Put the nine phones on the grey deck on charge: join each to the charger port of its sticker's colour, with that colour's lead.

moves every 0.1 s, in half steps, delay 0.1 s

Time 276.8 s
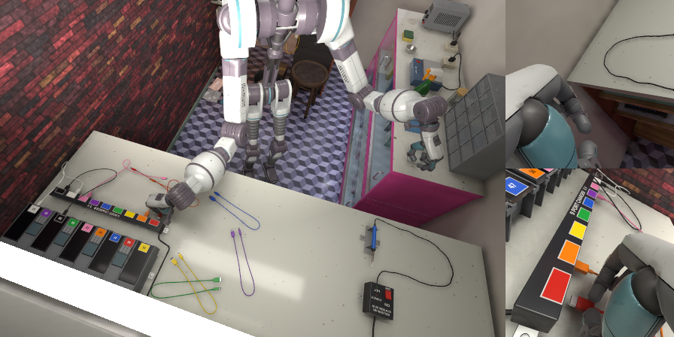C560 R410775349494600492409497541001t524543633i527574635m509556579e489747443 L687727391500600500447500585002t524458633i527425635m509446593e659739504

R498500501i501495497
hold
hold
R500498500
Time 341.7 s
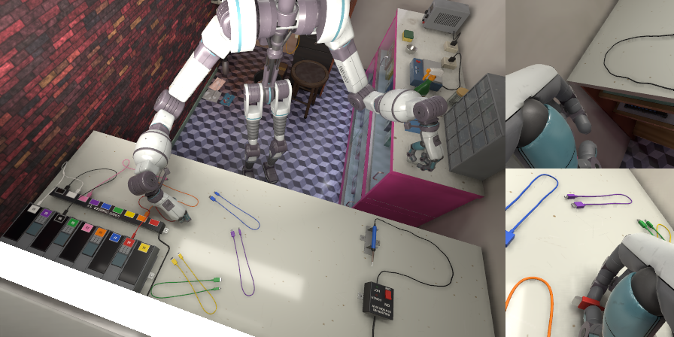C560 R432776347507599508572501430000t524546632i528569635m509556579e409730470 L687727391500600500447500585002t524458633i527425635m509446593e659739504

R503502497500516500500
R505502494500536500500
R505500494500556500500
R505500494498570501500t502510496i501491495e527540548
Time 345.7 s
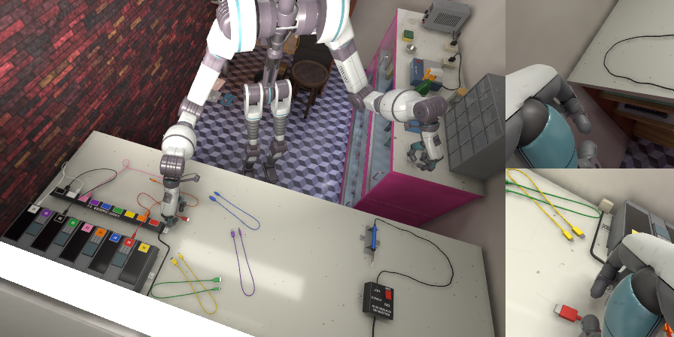C560 R429769345510599496463500407013t524535634i526582635m509554593e430748481 L687727391500600500447500585002t524458633i527425635m509446593e659739504

R500500500
hold
R502502499t500501500i500498500
R510518497500504500500t501501499
R517532493499508498500t501505498i501495498m500500498
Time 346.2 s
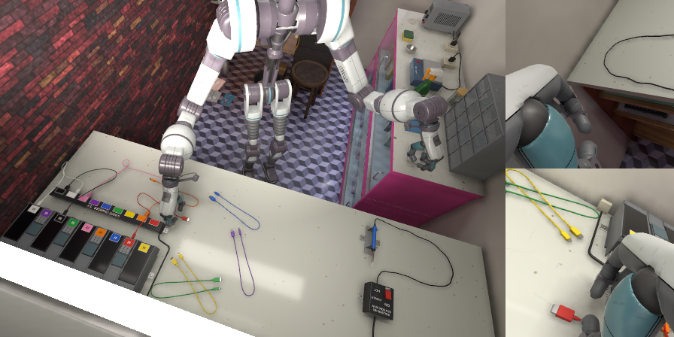C560 R429768345510599497463500407012t524535634i526581635m509554593e430748481 L687727391500600500447500585002t524458633i527425635m509446593e659739504

R519540492500508500500t500499500i500499500m500500501
R515538493498506501500t500502499i500497499m500500499
R508534498t500499501i500502501m500500501
R502522499500502500500
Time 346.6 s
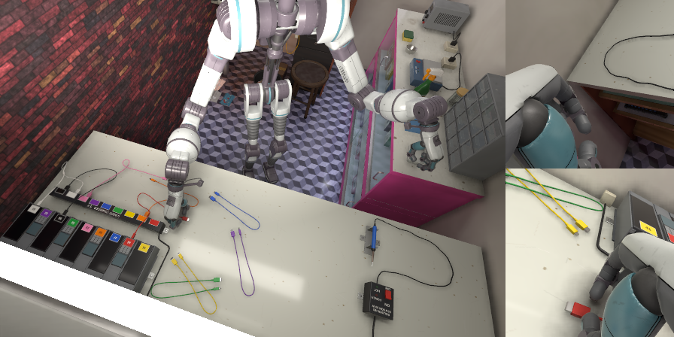C560 R432776343510599496458500409009t524537633i526578635m509554592e435751481 L687727391500600500447500585002t524458633i527425635m509446593e659739504

R500510500
hold
hold
Ri499501501
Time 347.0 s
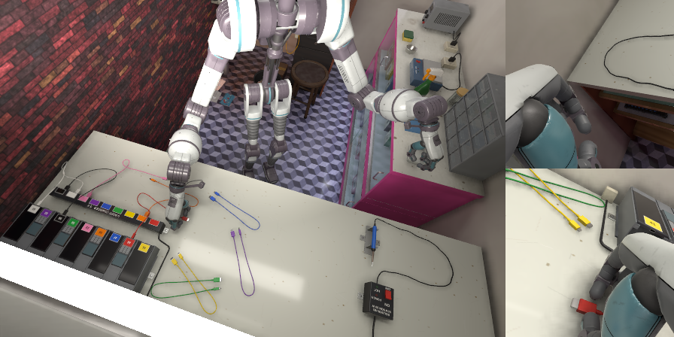C560 R433778343510599495457500410009t524537633i527579635m509554593e436751481 L687727391500600500447500585002t524458633i527425635m509446593e659739504

Ri499502501
R499508502t500499501
R497508503t500501501i500500501
Rt500504501i500496501
hold
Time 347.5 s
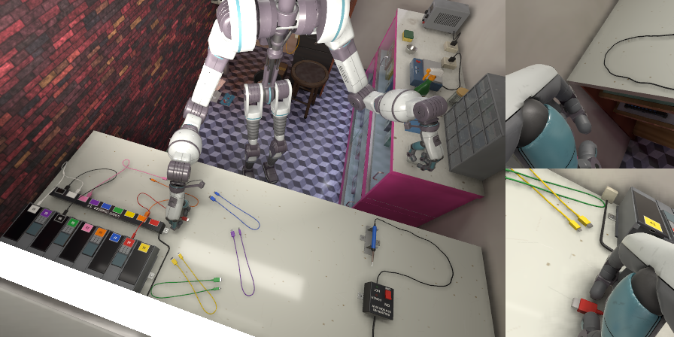C560 R433778343510599495457500410008t524538633i526579635m509554593e436751482 L687727391500600500447500585002t524458633i527425635m509446593e659739505

Ri501495500
Rt500502500i501495500
Rt500498500i500500501
Rt500502499i500497499m500500499
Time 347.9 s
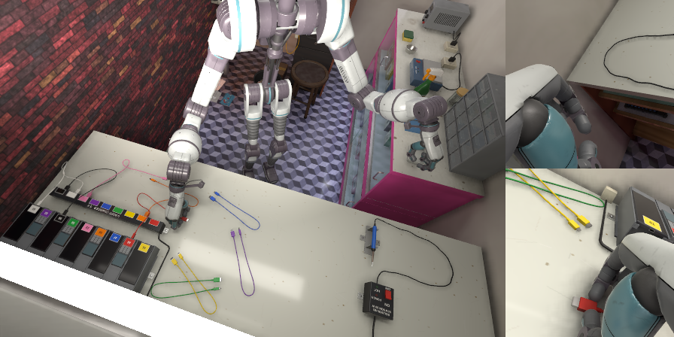C560 R432778343510599495457500410002t524541633i527574635m509554593e436751482 L687727391500600500447500585002t524458633i527425635m509446593e659739504

Rt501506497i501494497m500500496
Rt501510496i502491496
R501504502m500500496
R501502502t501510497i502490496m500500496
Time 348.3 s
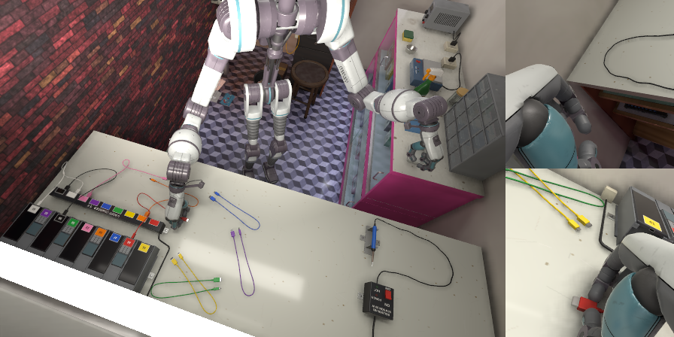C560 R432778343510599495457500410001t525542632i527574634m509554589e436751482 L687727391500600500447500585002t524458633i527425635m509446593e659739504

R501496502i501489495m500500496
R500488500m500500496
R500470500t501510496m500500496
R500456500
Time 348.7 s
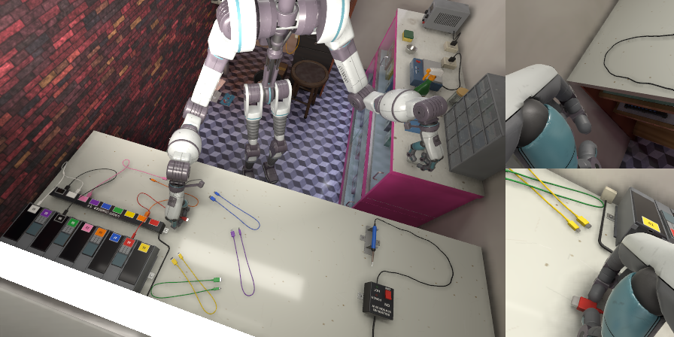C560 R432775344510599496457500410001t525542633i527573635m509554583e435751481 L687727391500600500447500585002t524458633i527425635m509446593e660739504

R500468500i502488494m500500496
R500488500
hold
Rm500501499
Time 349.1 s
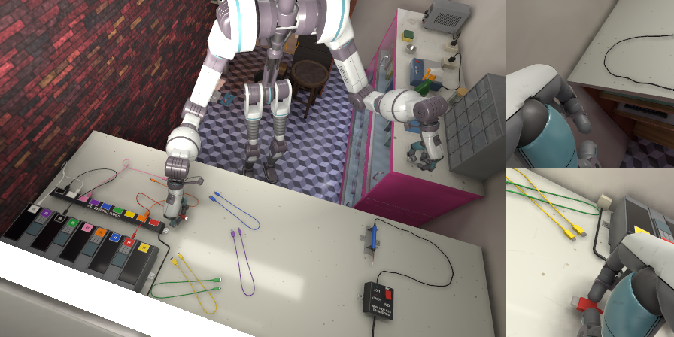C560 R432771344510599496457500410001t525542633i527573635m509554580e434750480 L687727391500600500447500585002t524458633i527425635m509446593e659739504

hold
R501500502
R502490512500504500500
R503478524500512500500
R500472534500530500500
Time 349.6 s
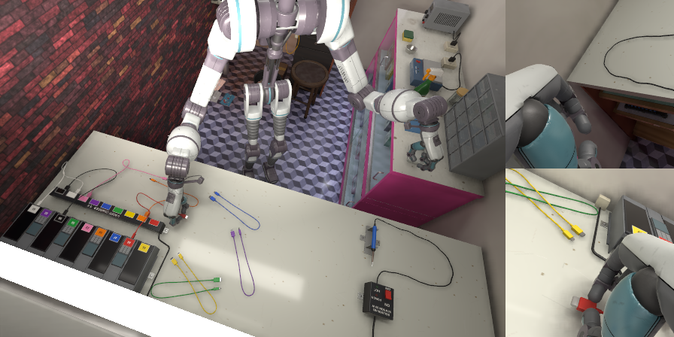C560 R433769345510599495455500411001t525542633i527573635m509555579e434750481 L687727391500600500447500585002t524458633i527425635m509446593e659739504

R494474535500550500500
R478482532501568502500
R464492526499582502500
R458502519501588502500
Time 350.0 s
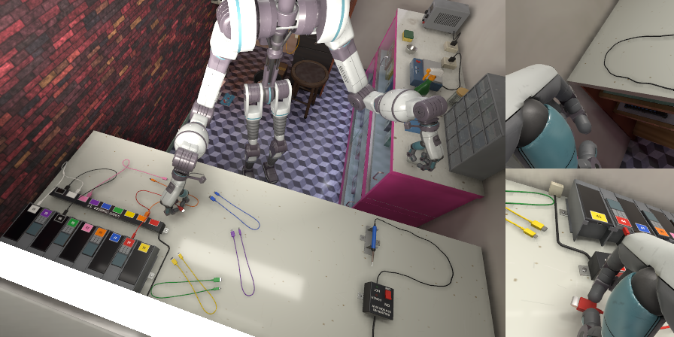C560 R429764352507599491423500436001t525542633i527573635m509555579e444755481 L687727391500600500447500585002t524458633i527425635m509446593e659739504

R457512517501590504500
R459516515501590504500e566498436
R458522513503588503500e556490431
R459526502503578503500e544482426
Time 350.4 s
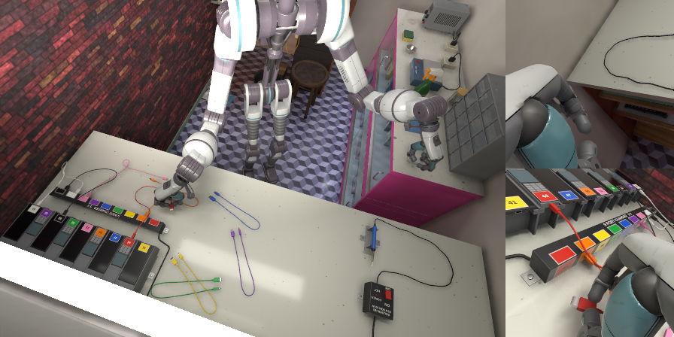C560 R420767356500599488400500496001t525542633i527573635m509555579e460757471 L687727391500600500447500585002t524458633i527425635m509446593e659739504

R464528490504564505500e532478427
R468526478503544503500e516476437
R474522468502526501500
R480516469
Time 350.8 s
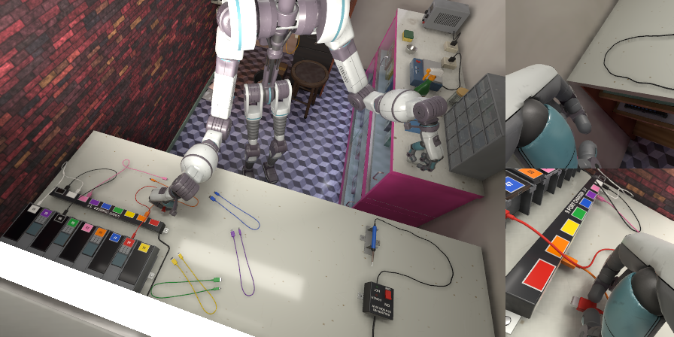C560 R412772353495599491407499536001t525542633i527573635m509555579e467753457 L687727391500600500447500585002t524458633i527425635m509446593e659739505

R488512474501502502500
R495508485
hold
hold
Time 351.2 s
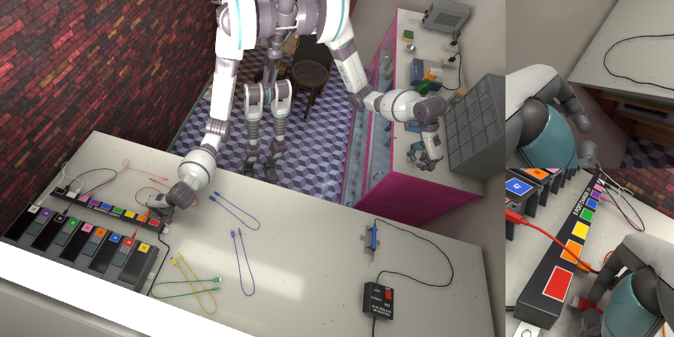C560 R410775348494599491408498539001t525542633i527573635m509555579e467750451 L687727391500600500447500585002t524458633i527425635m509446593e659739505

hold
hold
R494498495
R493498490
R493498490500502500500
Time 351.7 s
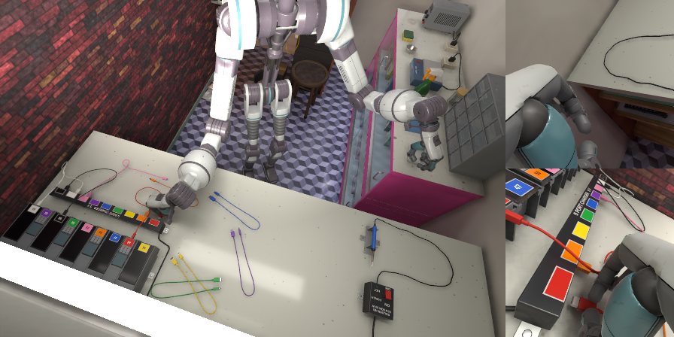C560 R410774348494599491408498538001t525542633i527573635m509555579e467749450 L687727391500600500447500585002t524458633i527425635m509446593e659739504

R496500493
Rt501512495
R500500500
hold
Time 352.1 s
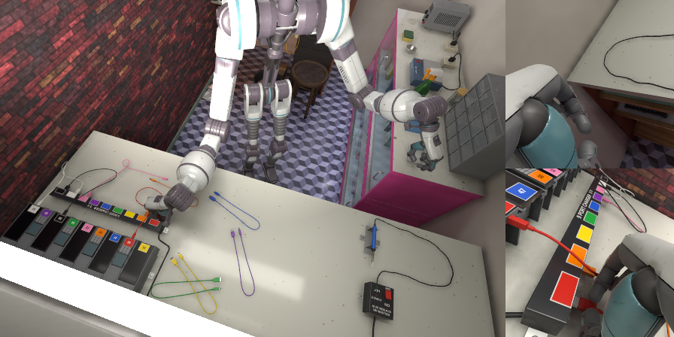C560 R409774346494599491408498539001t525542633i527573635m509555579e467749449 L687727391500600500447500585002t524458633i527425635m509446593e659739504

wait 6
R499500498
R501500496501498502500
R500500494
R498500494501500502500
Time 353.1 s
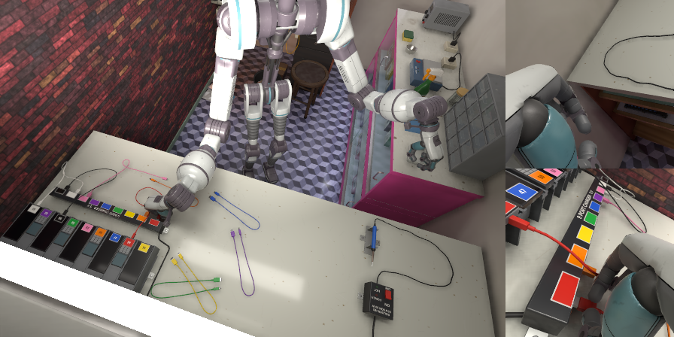C560 R409774346493599491408497539001t525543633i527573636m509555579e466748449 L687727391500600500447500585002t524458633i527425635m509446593e659739504

hold
hold
hold
R498500494500502500500t502514493i503485492
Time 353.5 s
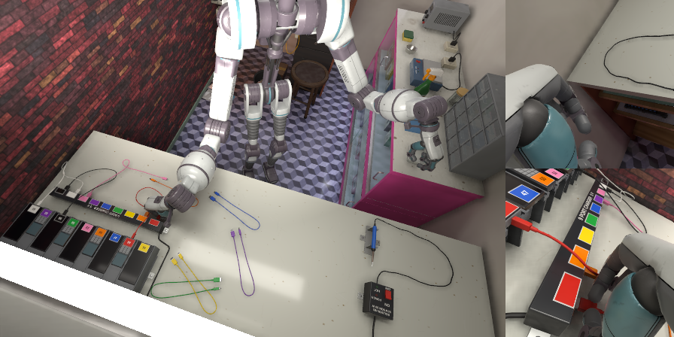C560 R409774346492599492408496539001t524543633i527573636m509555579e466748448 L687727391500600500447500585002t524458633i527425635m509446593e659739504

R500500492502504499500t502515493
R499500490i503484492
R499500490
hold
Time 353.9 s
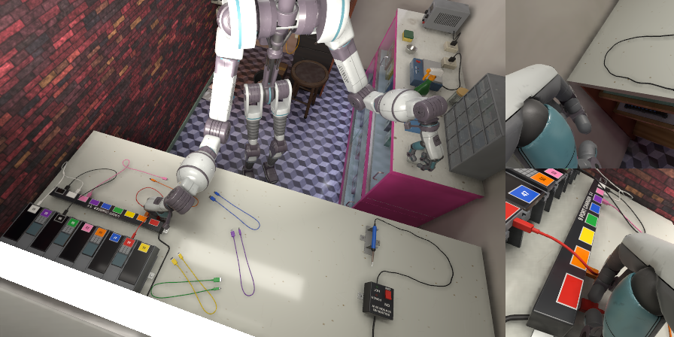C560 R409774345492599493409496541001t522543633i527574636m509555579e467747446 L687727391500600500447500585002t524458633i527425635m509446593e659739504

hold
R498502494
hold
hold
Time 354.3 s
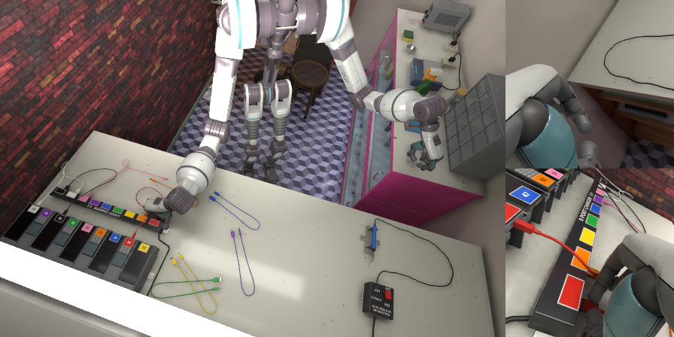C560 R408774344492599493409496541001t522543633i527574636m509555579e466747446 L687727391500600500447500585002t524458633i527425635m509446593e659739504

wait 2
R500502492t505521489i505478487
R498502488t505522488i505477485
R498502486
R498502486t506522488i505476485
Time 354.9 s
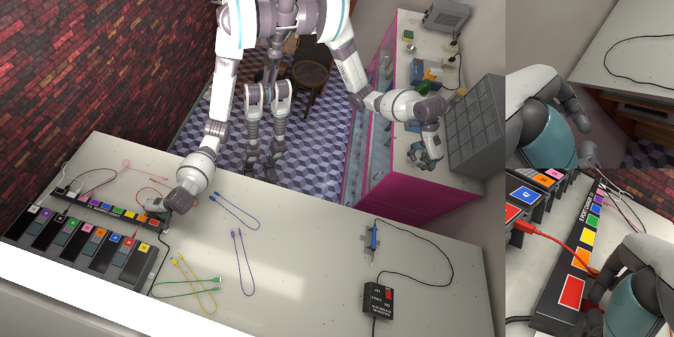C560 R408774344492599492409496541001t521544633i527574636m509555579e466747446 L687727391500600500447500585002t524458633i527425635m509446593e659739504

hold
hold
hold
R499500496
R500500500t507520489i504479487
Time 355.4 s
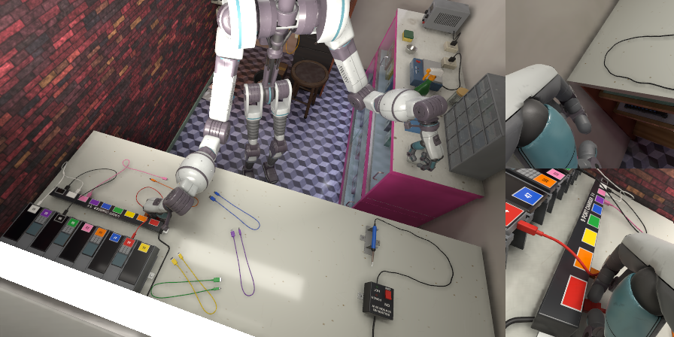C560 R408774343493599492409496541000t520544632i527573636m509555579e466746445 L687727392500600500447500585002t524458633i527425635m509446593e659739504

R500500500t506515493i503484491m500500503
Rt505505498i501495497m500498508
Rt503497500i499503499m500499509
Rt503497500i499504499m500500508
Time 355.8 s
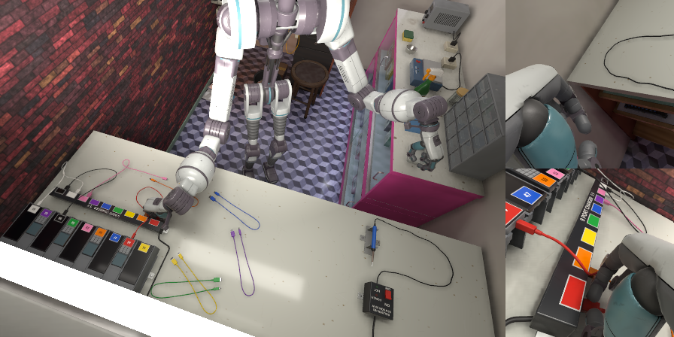C560 R408774344493599492409496540000t521544633i529573636m509555582e466747446 L687727391500600500447500585002t524458633i527425635m509446593e659739504

Rt503497501i499503499m500501507
R501502502t502498501i499502500
R504502511498500494500t500499500i499500500
R505502524495500491500
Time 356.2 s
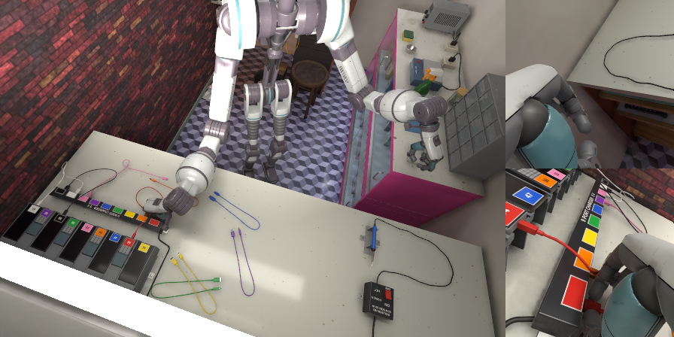C560 R408774344493599493409496540005t525540633i527577635m509554592e466747445 L687727391500600500447500585002t524458633i527425635m509446593e659739505

R506502527
R506506525
R505506515
hold
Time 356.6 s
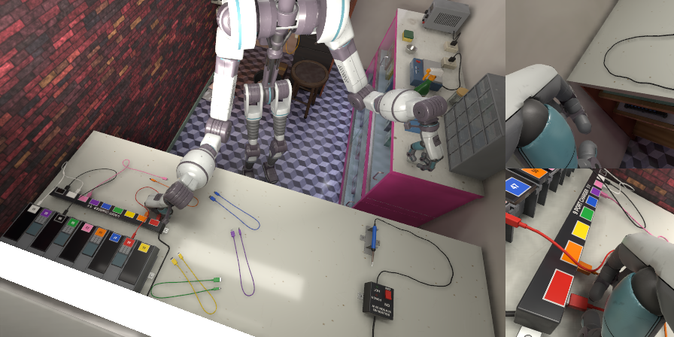C560 R409775349496599490408501540005t524540633i526577635m509555593e468750450 L687727391500600500447500585002t524458633i527425635m509446593e659739505

hold
Rt500502500i500499500
Rt500505500i501495500
hold
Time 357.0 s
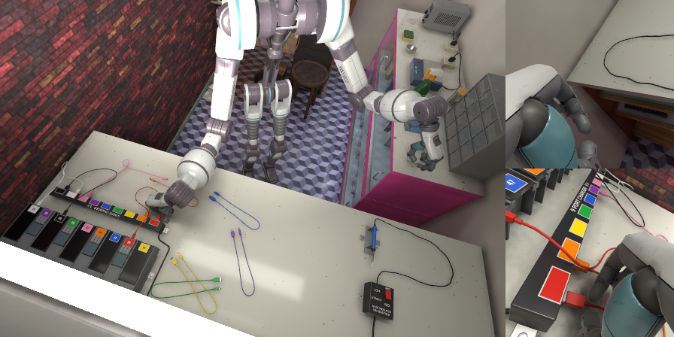C560 R410775349496599491409501540005t524540633i526576635m509555593e468750451 L687727391500600500447500585002t524458633i527425635m509446593e659739504

Ri501495500
Rt499503500i500495500
Rt500503500i500495500
Rt500503500i500495500
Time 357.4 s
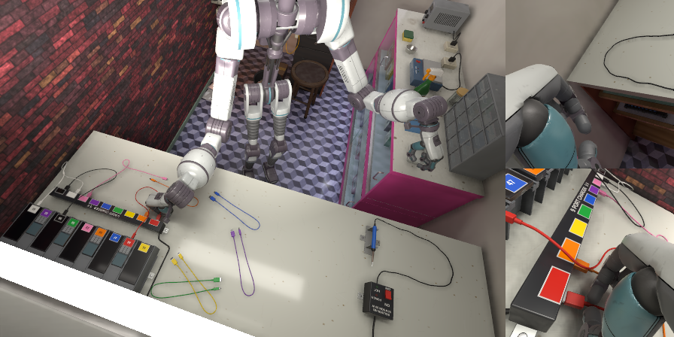C560 R410775349496599491409501540000t524545633i527570635m509555593e468750451 L687727391500600500447500585002t524458633i527425635m509446593e659739505

Rt500503500i500495500
Rt500504500i501495499
Rt500505500i501495499
Rt500502499i500499499
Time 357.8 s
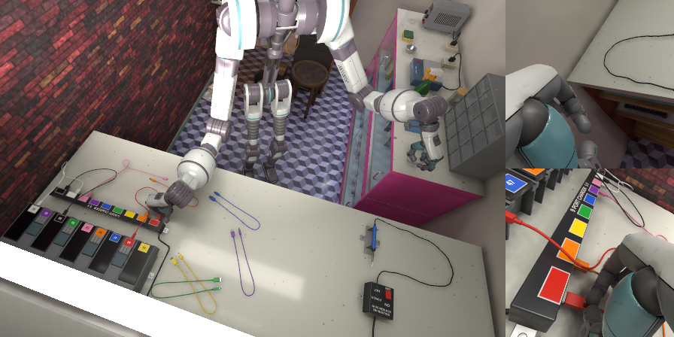C560 R410775350496599491409501540000t524547634i528566636m509555593e468750451 L687727391500600500447500585002t524458633i527425635m509446593e659739505

Rt501505497i501494497m500500499
Rt501511494i502489493m500499496
Rt502515492i503485491
Rm500500496
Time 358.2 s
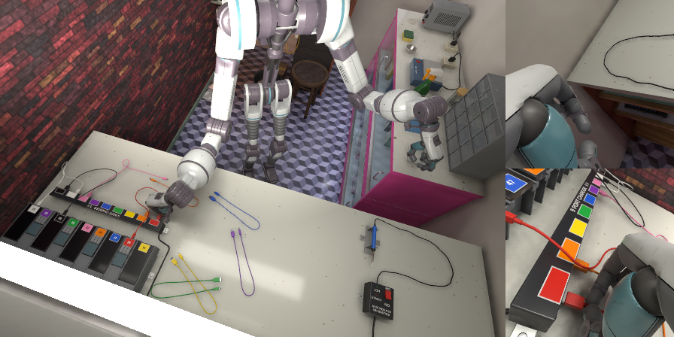C560 R410775350496599491409501540000t524549634i528564636m509554591e468750451 L687727391500600500447500585002t524458633i527425635m509446593e659739504

R499496498m500500496
R499494498m500500496
R500496494m500500496
R500502492m500500496
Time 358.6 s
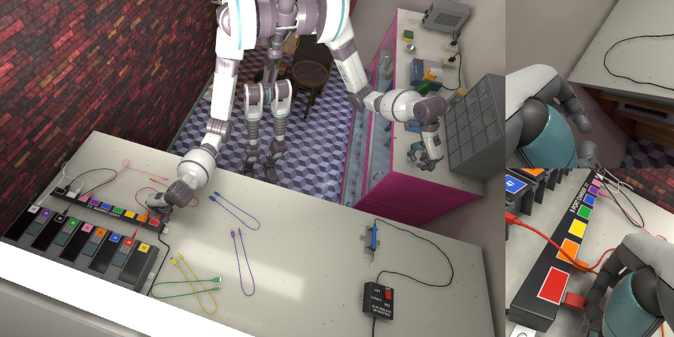C560 R410775350496599490409501540000t525550633i528564635m509554586e468750451 L687727391500600500447500585002t524458633i527425635m509446593e659739504

R498502488m500500496
R496502487m500500496
R495502485m500501497
R495502485
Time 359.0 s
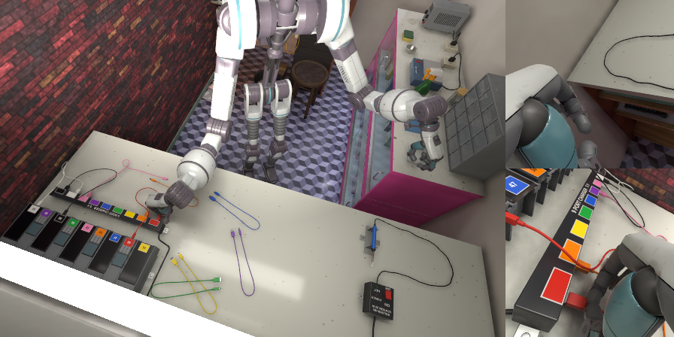C560 R410775349496599490409501541000t524550633i528564635m509554581e468749450 L687727391500600500447500585002t524458633i527425635m509446593e659739504

R495502483m500501499
R495502485
R496500487500500500500
hold
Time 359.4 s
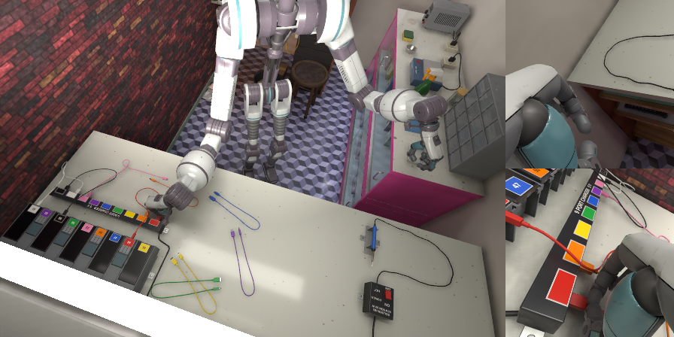C560 R409775347496599490409501541000t523550633i528564635m509555579e468749449 L687727392500600500447500585002t524458633i527425635m509446593e659739504

R496500487
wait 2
R495498485
R496498480
hold
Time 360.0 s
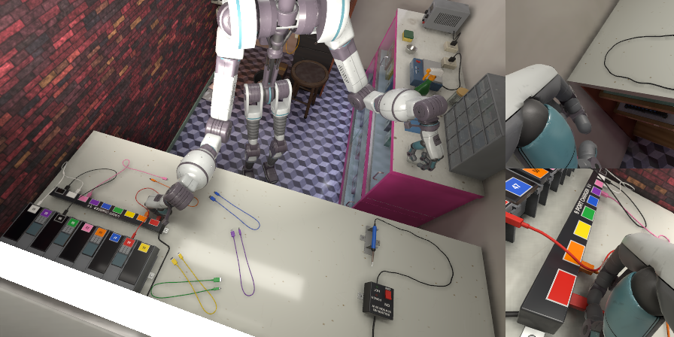C560 R409775347496599490409501541000t523550633i528564635m509555579e468749449 L687727392500600500447500585002t524458633i527425635m509446593e659739504

hold
R495500483i503486491
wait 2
R497500490
R500500500
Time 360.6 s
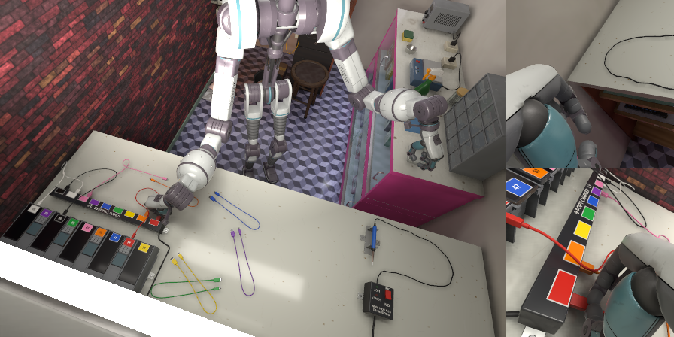C560 R409775347496599490409501541000t523550633i528564635m509555579e468749449 L687727392500600500447500585002t524458633i527425635m509446593e659739504

R501500502t503510494i502490493m500500502
Rt502500497i500501497m500499507
Rt501490501i498511500m500499511
Rt501488502i498514501m500501509
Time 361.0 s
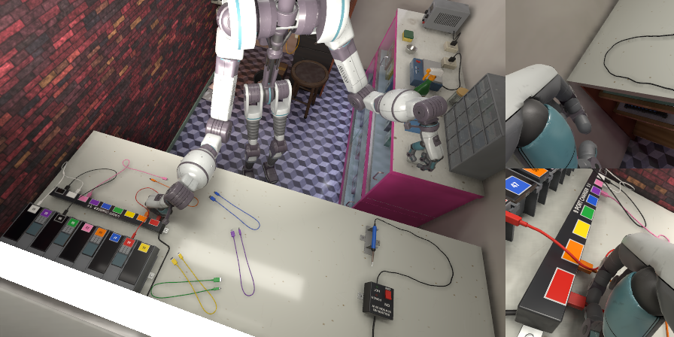C560 R410775348496599490409501541000t524549632i529566634m509555584e468749450 L687727391500600500447500585002t524458633i527425635m509446593e659739504

Rt501489501i498512501m500500507
Rt500495499i499505500
hold
Rt500501500i500499500
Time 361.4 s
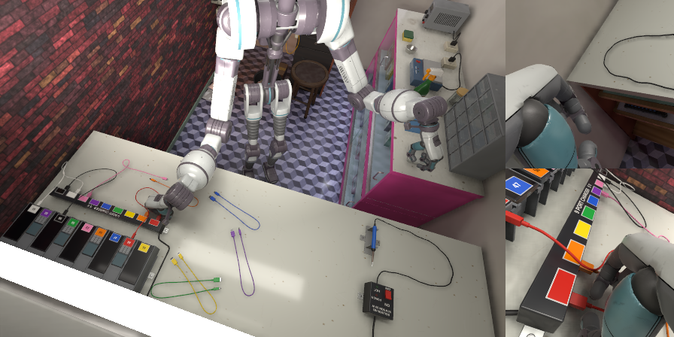C560 R409775348496599490409501541008t524538633i526579635m509554592e468749449 L687727391500600500447500585002t524458633i527425635m509446593e659739505

R502482501e492498500
R505460503
R508442500500488500500
R514438498500472500500t500499500i500501500e509504503
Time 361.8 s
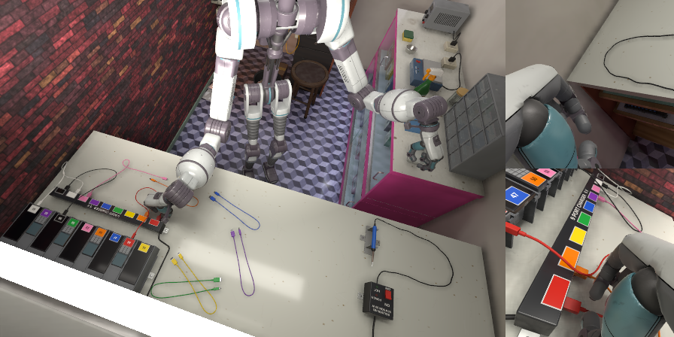C560 R410769348496599490408501540007t524539633i526578635m509554593e467749449 L687727391500600500447500585002t524458633i527425635m509446593e659739505

R527432492500450500500t500498500e511512515
R543430485500430500500e488514529
R560444477500414500500e467514542
R571464472500404500500e460514548
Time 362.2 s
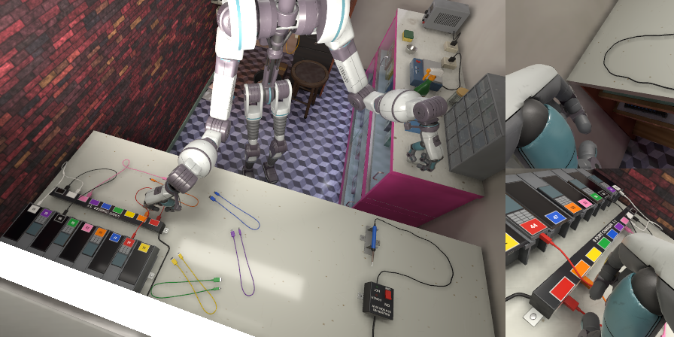C560 R417755345500599490400500499009t524537633i526579635m509554593e466751452 L687727391500600500447500585002t524458633i527425635m509446593e659739505

R575480471499398498500e453510546
R575488471499398498500e445504540
R571492472499398498500
R569500473499398496500
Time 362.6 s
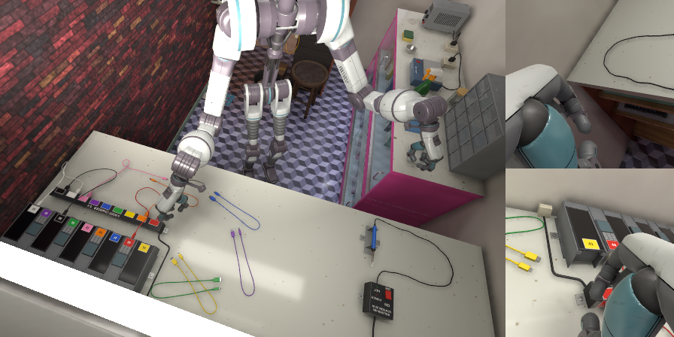C560 R433751340506600494427500431009t524537633i526579635m509554593e456752461 L687727391500600500447500585002t524458633i527425635m509446593e659739505

R565508474501398496500
R563512474501398496500
R563516472500398494500
R565518472500400494500
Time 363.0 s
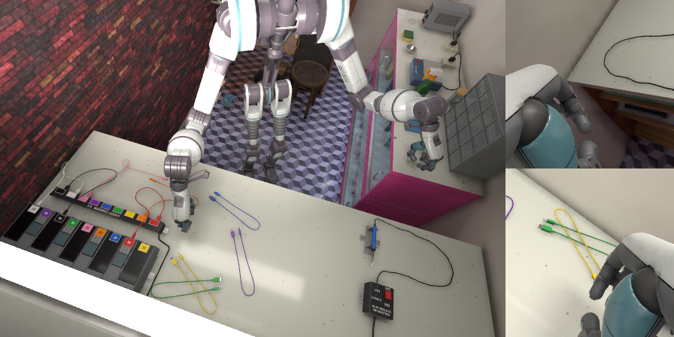C560 R448753335508600501495502400009t524537633i526579635m509554593e442748463 L687727391500600500447500585002t524458633i527425635m509446593e659739504

R567518471500400494500e466456443
R567518473501398496500e486452427
R571520472501398496500e502446411
R574518469501400496500e519440398
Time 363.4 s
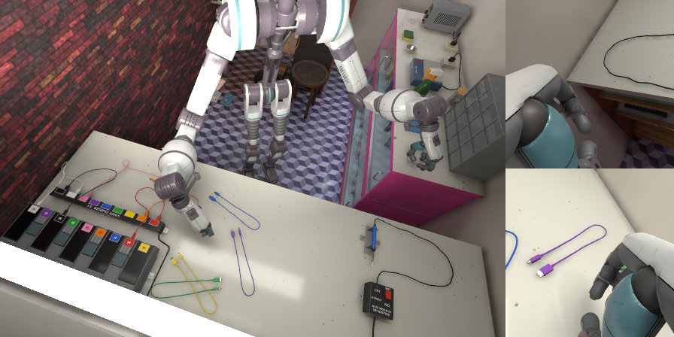C560 R462756329506600507565502424009t524537633i526579635m509554593e434739451 L687727391500600500447500585002t524458633i527425635m509446593e659739504

R578524468503402497500e539436388
R584528466503404497500e559432384
R580528467501418498500
R571530472502436499500
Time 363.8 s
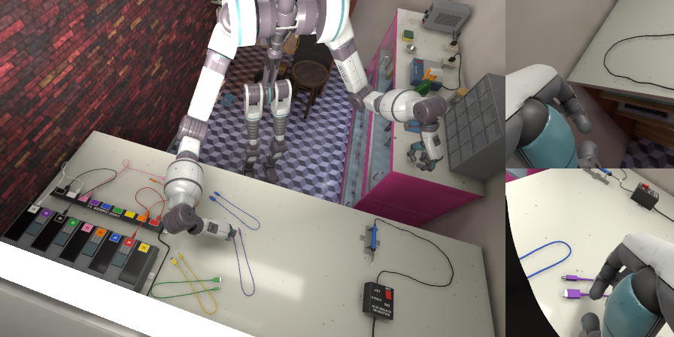C560 R480762323501599510599500485009t524537633i526579635m509554593e442725428 L687727391500600500447500585002t524458633i527425635m509446593e659739504

R553528482500458500500
R536524487500476500500
R519516494500488500500
hold
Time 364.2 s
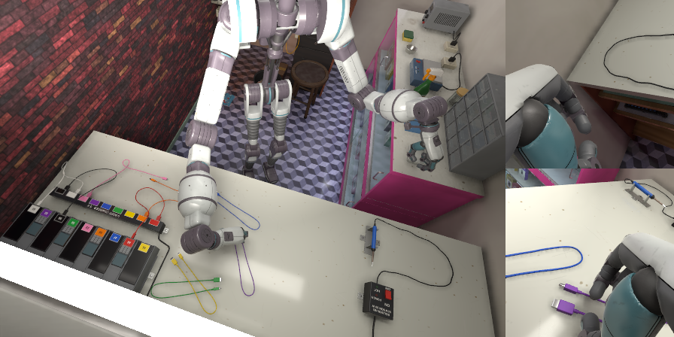C560 R490768319498599511599500514009t524537633i526579635m509554593e454716415 L687727391500600500447500585002t524458633i527425635m509446593e659739504

hold
hold
hold
Re487494500
Re470484499
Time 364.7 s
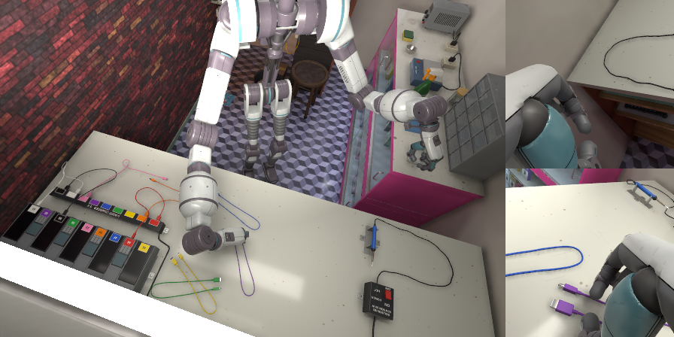C560 R490768319498599511599500514009t524537633i526579635m509554593e455716414 L687727391500600500447500585002t524458633i527425635m509446593e659739504

Re461476497
Re461474497
Re463472495
R500500500e465470494
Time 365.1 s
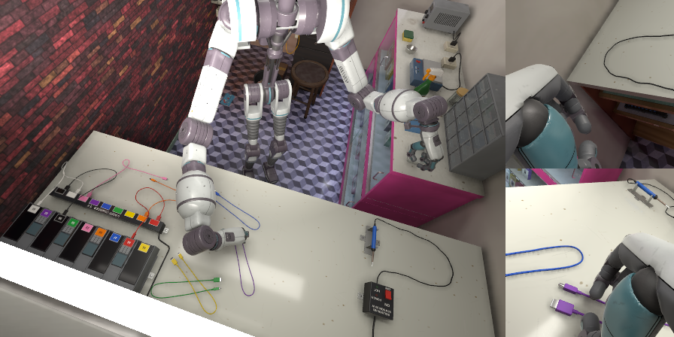C560 R490768319497599511599501514009t524537633i526579635m509554593e448711413 L687727391500600500447500585002t524458633i527425635m509446593e659739504

Re467468493
R500500500e469466493
Re470466492
Re474464491
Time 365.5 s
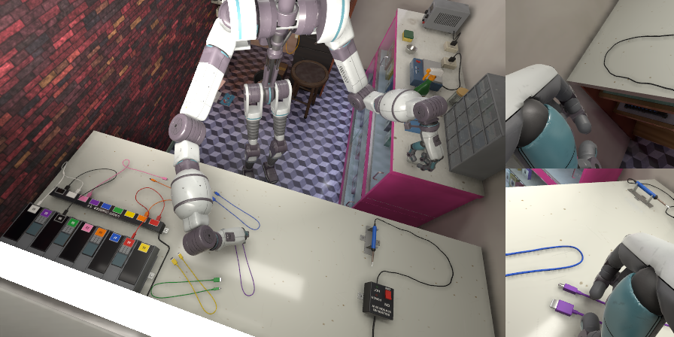C560 R490768319497599510599501514009t524537633i526579635m509554593e441704412 L687727391500600500447500585002t524458633i527425635m509446593e659739504

Re476464491
Re479462492
Re483464491
R500500500e484462490
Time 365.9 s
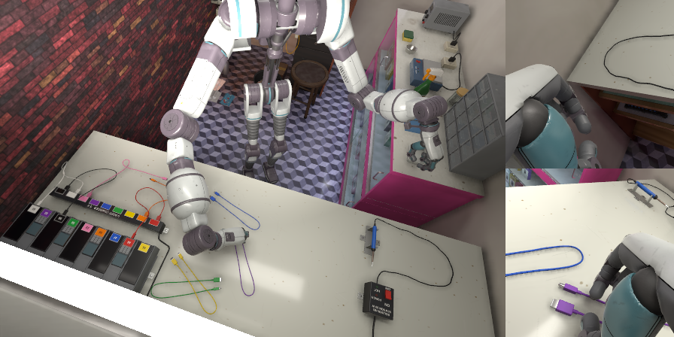C560 R490768319497599510599501514009t524537633i526579635m509554593e436696410 L687727391500600500447500585002t524458633i527425635m509446593e659739504

Re486462490
Re488462489
Re490462488
Re492462488
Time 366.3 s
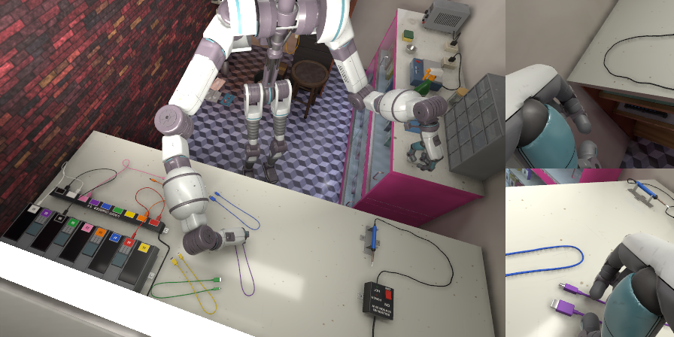C560 R490768319497599510599501514009t524537633i526579635m509554593e433688407 L687727391500600500447500585002t524458633i527425635m509446593e659739505

R501500502e495464489
Re496464489
Re498462488
hold
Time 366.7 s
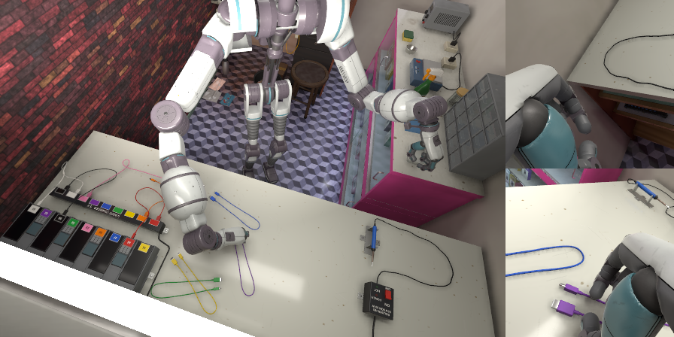C560 R490768319498599510599501514009t524537633i526579635m509554593e431678404 L687727391500600500447500585002t524458633i527425635m509446593e659739504

hold
hold
hold
R502512512501502498500e491498505
